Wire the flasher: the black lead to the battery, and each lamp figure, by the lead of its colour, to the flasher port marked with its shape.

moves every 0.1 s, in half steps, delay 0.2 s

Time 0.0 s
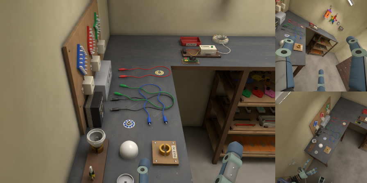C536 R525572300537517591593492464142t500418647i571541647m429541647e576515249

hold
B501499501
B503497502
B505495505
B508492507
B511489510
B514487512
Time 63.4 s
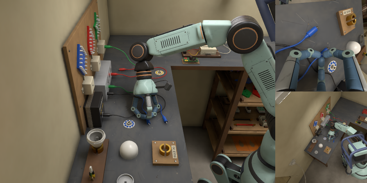C536 R513644407510580441423469445007t500490633i510506632m490506633e587567425

R500498500t500504497i497499499m506496495
R500492500
R500484500t500505497i496498499m507495495
R500474500498502501500t500505497i496498498m508494494
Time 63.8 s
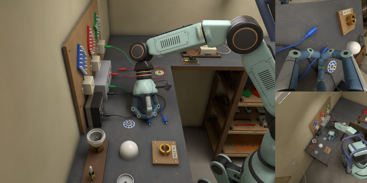C536 R512644407511580441423469444003t500490632i507504629m492506632e587567425

R498468504498506501500t500506497i495497498
R498466510500512500500t500507496i495497497m509493493
R494466515500516500500i494497496m510493492
R492470522500520500500t500508495i493496495m511492491
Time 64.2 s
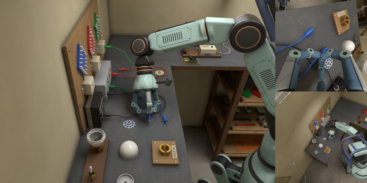C536 R512638408508580440421469447001t500490632i506503629m492506633e588566425

R488474527498526501500
R486478534498530501500t500509494i492496494m513491490
R484482538500530500500
R483490542498534501500
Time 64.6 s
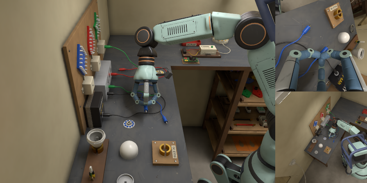C536 R510631413497580439413468462001t500490632i505503630m492506633e592564425

R482494545498538501500t500510494i491495494m513491489
R481496546498540501500
R481500546498544501500
R482502548500544500500
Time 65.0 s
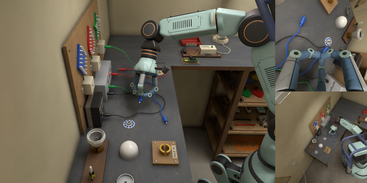C536 R505629422481579442406467487001t500491633i505503630m493506634e596562427

R481500546500544500500t500511492i489494492m515490487
R479500545498544501500t500510493i490495493m514490488
R481500543500544503500
R482500545501544502500
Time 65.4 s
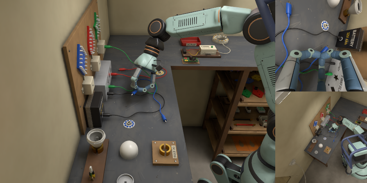C536 R500629433462578450407467519000t500491633i505503630m493506634e600560427

R481500543500544500500t500511492i489494492m515489487
R481502543498544501500i490494492m514490487
R479502545500544503500
R478500546500544503500t500512491i488494490m516489485
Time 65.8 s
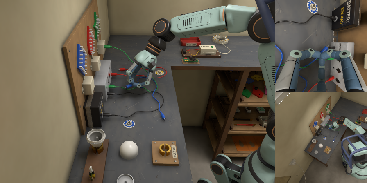C536 R495629443447577465419467549000t500491633i505503631m493506634e603559427

R478502549500546500500t500513490i487493489m517488484
R478506549500544500500t500515489i485492487m519487482
R475510548498542501500
R474518544500538503500
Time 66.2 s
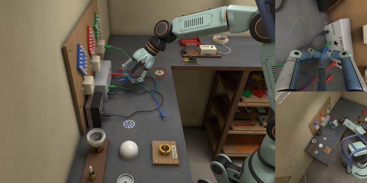C536 R490630454438577484440467573000t500491633i505503631m493506634e604558426

R475524536501534502500m519487481
R479528525500526500500
R483530517500520500500t500513490i487492489m517488484
R489528509500512500500t500511492i489494492m515489487
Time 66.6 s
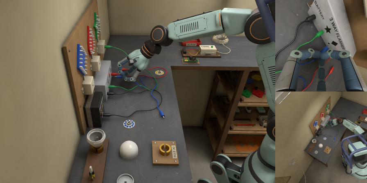C536 R485634464435576501463467587000t500491634i505503631m493506634e601560427

R493522501
R497510500501502502500
hold
hold
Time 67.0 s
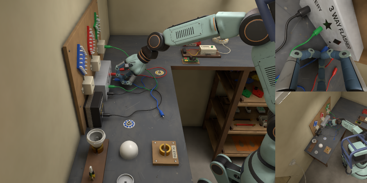C536 R482639465435576505469467589000t500491634i505503631m493506635e597562428

hold
R499502498
R497500497499500496500
R495500497499500493500
R493498498501500492500
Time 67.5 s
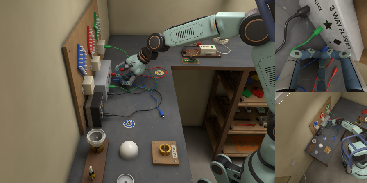C536 R482639465436576506470468590000t500491634i505503631m493506635e597562428

R495498497501500492500
R493498498
R490500500
R488500502
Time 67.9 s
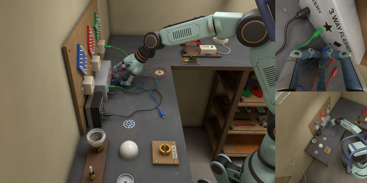C536 R481639464440580506468469589000t500491634i505503631m493506635e595563428

R487502500
R489502499
R489502499
R487500500t500513491i488493490m516488485
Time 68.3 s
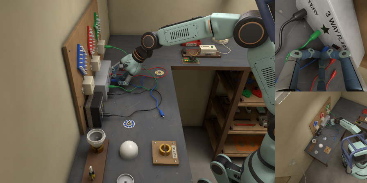C536 R479639465440580506468469589000t500491634i505503631m493506635e593564429

R484500500t500514489i486492488m518488483
R483502501t500515488i485491487m520487481
R483502501
hold
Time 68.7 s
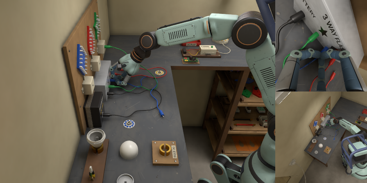C536 R477639464440580506468469589000t500491634i505503631m493506635e592565429

hold
Ri485492487
hold
Ri486492487m520487481
R493502501t500509492i492496492m513491487
R498502501500502500500t500496497i505503499m499499495
R498502501t500487500i514508502m489505498
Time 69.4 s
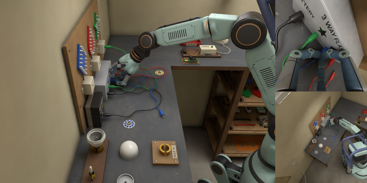C536 R477639465440580506468469589000t500491634i505502631m492506635e591565429

R500500500t500486501i515509503m487506499
R503498500t500489501i515509504m487506501
R501498502t500496500i513507503m494503501
R506492501t500499499i512507503
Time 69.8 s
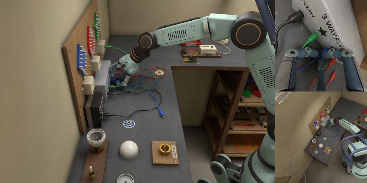C536 R477639465440580507468469590016t500481633i511506630m486508632e592565429

R513482500500498500500i512507503
R519476498500492500500i510506503m501500500
R525476496499486498500i507504502
R529476492499480498500i498499500
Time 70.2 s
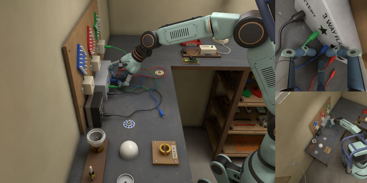C536 R479638465440579506468469589031t500477632i521512632m479511633e594564428

R532474489500476500500i495497499
R534476485500470500500i494496499
R535478480500464500500
R534482478500464500500
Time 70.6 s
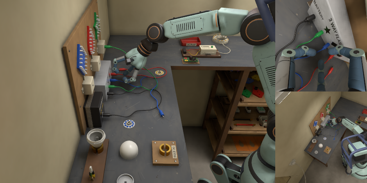C536 R485632463440580498456469584033t500477632i524514633m480511633e599561428

R532486477500464500500
R530490476499464498500i499500500
R528494475499464498500
R526496474500464500500
